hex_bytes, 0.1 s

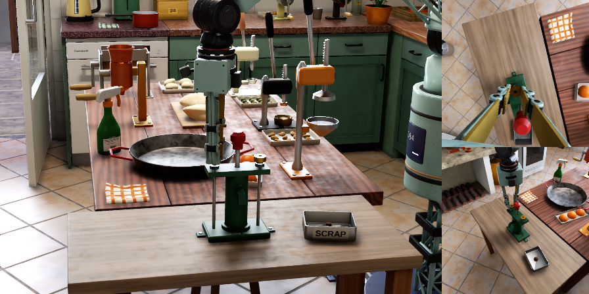R -6 579 1721, 0 100 0, 21 0 98, 29. Camera 1562, 0 31 95, 100 -1 0

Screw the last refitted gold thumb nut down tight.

8048068038008039ABC2E
